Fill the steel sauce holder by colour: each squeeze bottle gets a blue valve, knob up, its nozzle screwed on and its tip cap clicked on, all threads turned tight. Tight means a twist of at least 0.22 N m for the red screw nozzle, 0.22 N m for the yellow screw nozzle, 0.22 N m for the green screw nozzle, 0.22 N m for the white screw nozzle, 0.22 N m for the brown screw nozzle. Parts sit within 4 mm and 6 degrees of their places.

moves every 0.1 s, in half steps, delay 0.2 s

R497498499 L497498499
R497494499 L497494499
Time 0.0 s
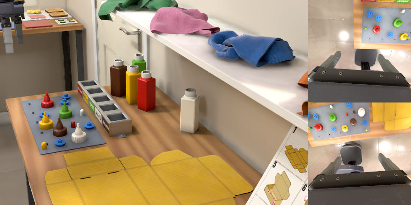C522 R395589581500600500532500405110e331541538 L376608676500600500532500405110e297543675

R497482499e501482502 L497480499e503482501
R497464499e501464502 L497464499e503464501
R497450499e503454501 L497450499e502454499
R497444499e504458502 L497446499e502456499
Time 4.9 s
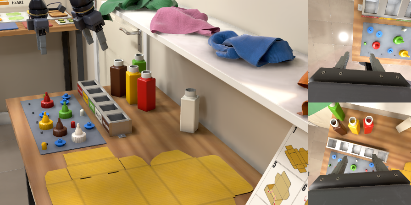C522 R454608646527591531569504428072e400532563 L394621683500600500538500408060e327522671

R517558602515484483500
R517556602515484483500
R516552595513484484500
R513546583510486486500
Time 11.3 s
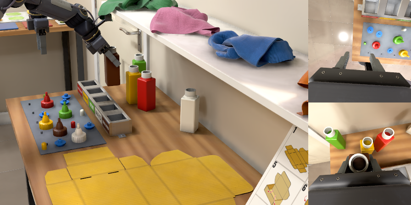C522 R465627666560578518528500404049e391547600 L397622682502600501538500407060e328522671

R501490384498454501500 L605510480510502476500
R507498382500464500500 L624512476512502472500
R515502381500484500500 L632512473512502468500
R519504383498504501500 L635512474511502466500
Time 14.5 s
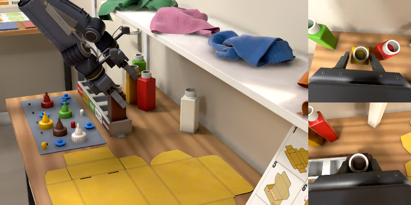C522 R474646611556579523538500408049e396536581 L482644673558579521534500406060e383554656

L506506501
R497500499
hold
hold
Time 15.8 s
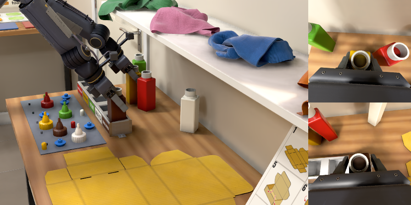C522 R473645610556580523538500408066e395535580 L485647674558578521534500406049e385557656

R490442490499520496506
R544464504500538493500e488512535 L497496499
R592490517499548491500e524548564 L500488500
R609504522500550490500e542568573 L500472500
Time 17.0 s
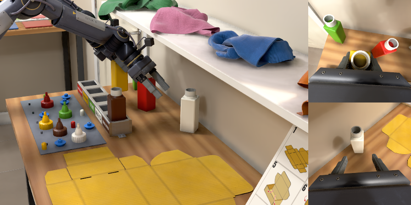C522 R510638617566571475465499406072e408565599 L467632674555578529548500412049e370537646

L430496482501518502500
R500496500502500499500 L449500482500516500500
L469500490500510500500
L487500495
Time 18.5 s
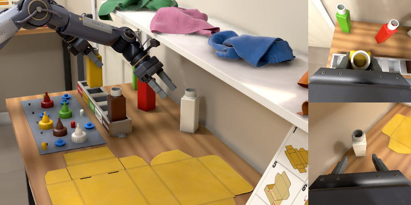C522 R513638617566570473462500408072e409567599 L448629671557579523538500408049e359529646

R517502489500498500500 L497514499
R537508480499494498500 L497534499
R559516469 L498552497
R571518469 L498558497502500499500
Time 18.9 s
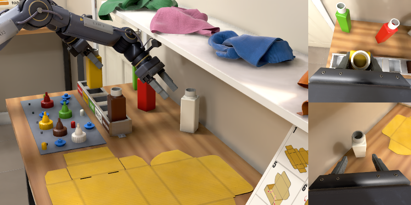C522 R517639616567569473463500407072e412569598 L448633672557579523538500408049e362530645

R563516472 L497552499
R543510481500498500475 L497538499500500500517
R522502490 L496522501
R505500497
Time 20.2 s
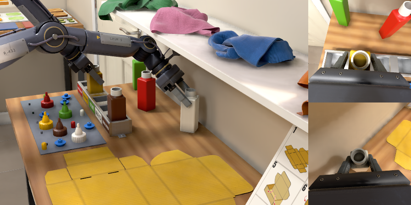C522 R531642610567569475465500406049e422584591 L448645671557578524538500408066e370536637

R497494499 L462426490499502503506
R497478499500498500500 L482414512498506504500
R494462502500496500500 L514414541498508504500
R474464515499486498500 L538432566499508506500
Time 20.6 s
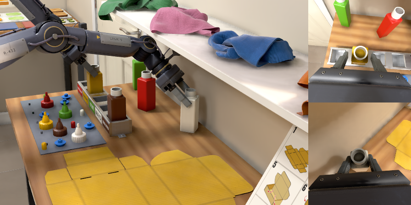C522 R531642610567570475465500406049e422583591 L441633669557579523537500407066e356526645

R449480528499476498500 L548456571499508506500
R425488536500470500500 L555482574498508504500
R406490543500466500500 L561506579498510504500
R392482544500464500500 L563532583499510506500
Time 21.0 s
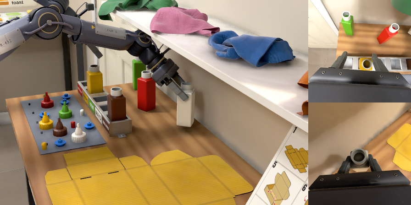C522 R524637614570569483477500403049e414566593 L450621683555582518531500405072e353530667

R392468540500470500500 L557556577499510506500
R391454535501474502500 L548572564499510506500
R392450530498476501500 L537574550499508506500
R392454523498474501500 L526564535499506503500
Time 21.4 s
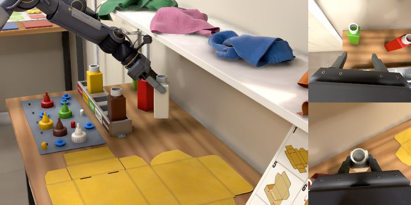C522 R499631624572569503503500400049e397547595 L464631701552585513523500403072e364546681

R388466520500472500500 L517548522501506502500
R389480515500470500500 L511528512
R397494509498470501500
R417500503498476501500
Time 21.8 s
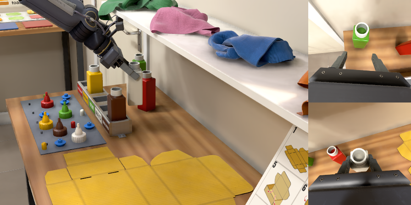C522 R479624629571569515521500402049e380534591 L468642707550586510520500402072e370557686

R440504500500482500500 L499498498500500500500
R464504498500488500500 L499498498
R486500497
hold
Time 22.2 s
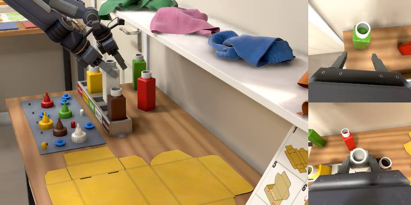C522 R462625630566570527538500407049e371530590 L469642707550586510519500402072e370557686

hold
hold
hold
R501518497501500497500 L512502499
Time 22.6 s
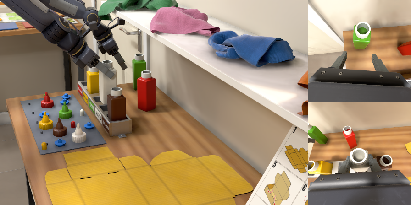C522 R462625630566570527538500408049e371530590 L469642707550586510519500402072e370557686

R502538499 L527506501
R502556499502500499500 L544512504
R500562500502500499500 L556512508
R498558497 L562514509499500498500
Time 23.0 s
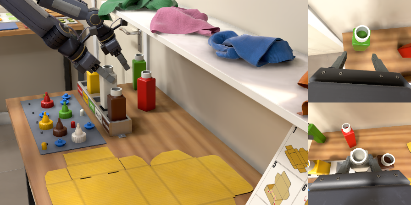C522 R463632630567569528538500408049e370536598 L474644708550586510519500402072e374563685

R498544497500500500517e494548548 L557512509
R498524497e497530528 L545508506
R499508498e501514512 L531504503502500499475
R498502497e504504502 L514500500
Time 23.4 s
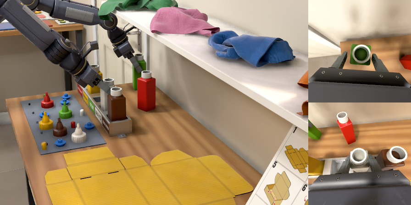C522 R463642630567569528538500408049e368545609 L486647710550586509519499402072e383578683

Re507502500
L499498498
hold
hold
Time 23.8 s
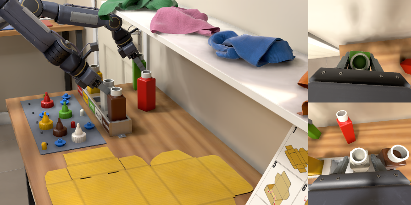C522 R463642630567569528538500408066e368546609 L488647711551586510519500402049e385581681

hold
L499498498500500500497
hold
hold
R496496498
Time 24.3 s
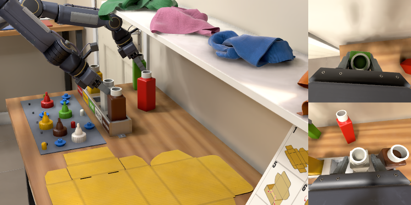C522 R463642630567569528538500408066e369546609 L488647711551586510519500402049e385582681

R486486493
R474474486499502503500
R455458477499504506500 L496498498
R439452464497506509462
R432474435491514523500
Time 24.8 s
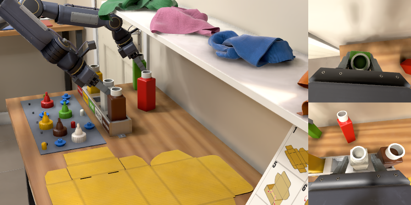C522 R459639628566570527537500407066e365539604 L488647711551586510519500402049e385581681

R433506408487522538500 L498494497
R438530392487524548500 L498478497
R444540393488520549500 L495462496500498500500
R447542398489510548500 L473464489500496500500
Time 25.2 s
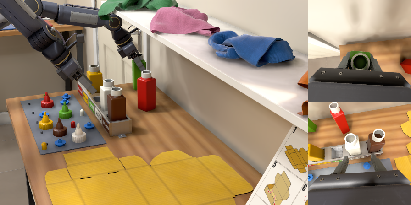C522 R444637611550585513525500403045e374524578 L488647711550586510519500402049e385581681

R451538410490500543500 L448484477500494500500
R453536416489492541500 L428500469500494500500
R456532421490482538500 L413514458500492500500e451414502
R462528429491478533500 L413516443500490500500
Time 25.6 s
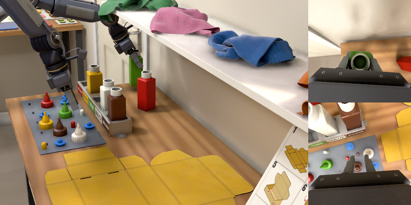C522 R435644594525597505522500402028e390524556 L481643708550586512523500403049e378565683

R470522445492478524500 L433502415500492500500
R481514465494484516500 L465480395
R492506484497492509500 L501464391
L522452393
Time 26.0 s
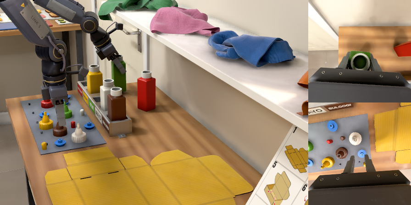C522 R428650580503600501536500407028e396527547 L466644694550585515528500404049e372549674

L532448394
L522448393
L496454391500496500500
L465464403500492500500
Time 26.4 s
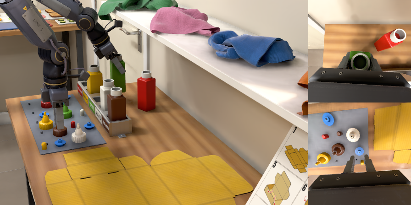C522 R428650579500600500538500407028e396527546 L471635671550586515528500404049e374544660

L438480423500488500500
L430494454500488500500
L439500474500490500500
L461500488
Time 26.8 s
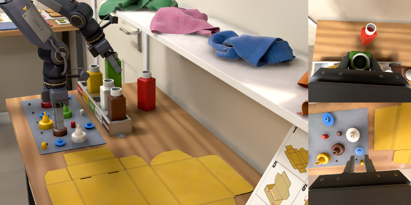C522 R428650579500600500538500407028e396527546 L461629652548586519535500406049e368535646

L481500496498498501500
hold
hold
hold
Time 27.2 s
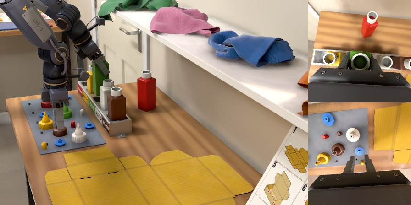C522 R428650579500600500538500407028e397528546 L456630650548586519538500407049e365532643

hold
R497512499 L497514499
R497530499 L497532502502498499500
R497548499 L497552502
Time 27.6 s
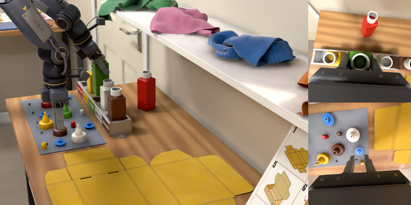C522 R428652579500600500538500407028e397528547 L456632650548586519538500407049e366533643

R498554501 L498558501
R496546501 L496552501
R497532499500500500472 L496540501499500498517
R497516499 L497520499
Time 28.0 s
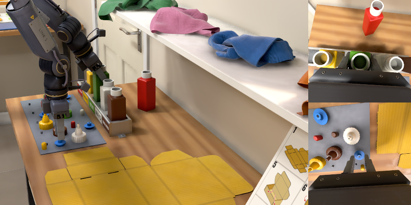C522 R428662579500600500538500407028e404533553 L456643651548586520539500408049e371538639

L497506499
L497498499
hold
hold
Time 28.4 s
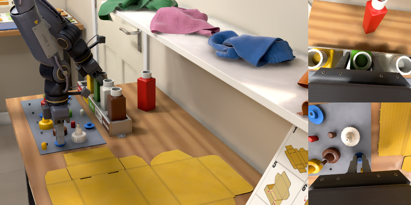C522 R428664579500600500538500407012e405534554 L456645651548585520539500408066e373539638

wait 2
L496496501
L488482496
R497496499 L476462490499500503500
R497478499 L458438485499500506500
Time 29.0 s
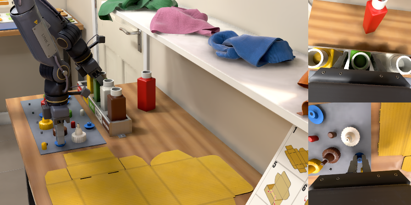C522 R428664579500600500538500407012e405534554 L455643650548585520539500408066e372538638

R498456501 L442422479497500507462
R505428507 L416424473493500514500
R515410514 L394440466491500523500e422456548
R538404535 L378468462489500530500e429466546
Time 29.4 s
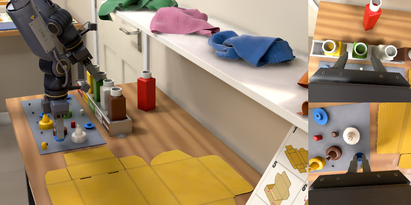C522 R429653580500600500538500407012e400530550 L441628645541590517539500408051e358528642

R561412550 L375500462486500533500
R576420562 L384542465485500535500
R580426564 L398574468485500535500
R585436568 L413590472488500532500
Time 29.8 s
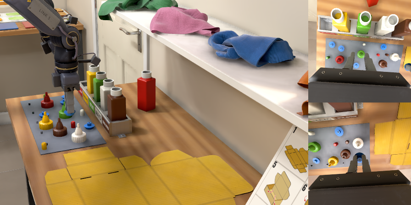C522 R442635591500600500538500407012e396528547 L416632637520598508539500408028e347523649

R587448564 L435586479489500527500
R589464560 L454570485492500520500
R584478552501500497500 L472546490495500513500
R565490538 L484522494
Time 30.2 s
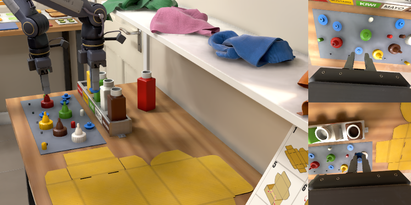C522 R460625604499600500538500408012e404534557 L404648633502600501539500408028e356527650

R544496526
R521498513 L496500501498500501500
L498498501
hold
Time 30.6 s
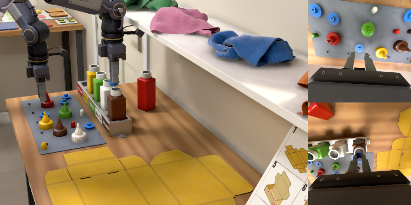C522 R469624609500600500538500408012e410540563 L403650633500600500539500408028e358529650

hold
R500512500 L499514498
R502524499 L500530500
R502532499 L498548501502502499500
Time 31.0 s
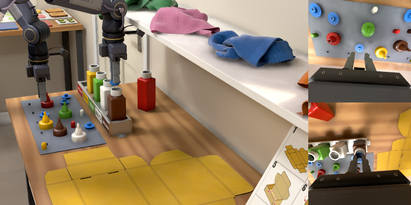C522 R469625609501600500538500408012e410540563 L403651633500600500539500408028e359529650

R499530498 L498554501
R497530499 L497550499
R496530498499500503514 L500536500499500498472
R496530498 L501518502
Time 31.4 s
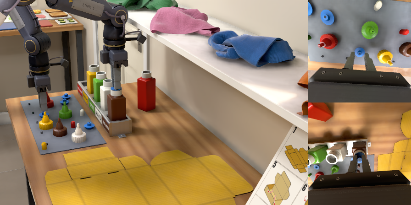C522 R469630609501600501538500408012e412542564 L403661633500600500538500407028e367534647

L501506502500500500500
R496528498498500501500
hold
hold
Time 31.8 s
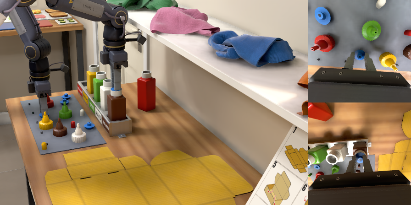C522 R469630610500600501538500408024e412543564 L403664633501600500538500407017e369536647

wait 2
R499524491
R499512491
R499500491
R500498493
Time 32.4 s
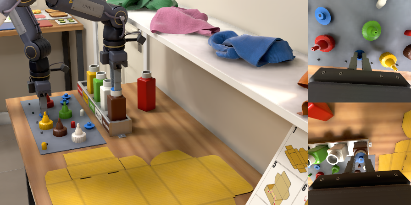C522 R469630610500600500538500408025e412543564 L403664633501600500538500407012e369536647

hold
hold
R496496498 L497498499
R494480499
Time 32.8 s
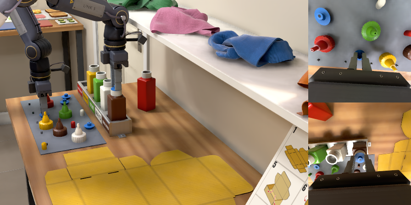C522 R469630609500600500538500408026e412542564 L403664633500600500538500407012e369536647

R491462501 L497496499
R469448504 L497480499
R443448505 L500456500
R422482507 L506428501
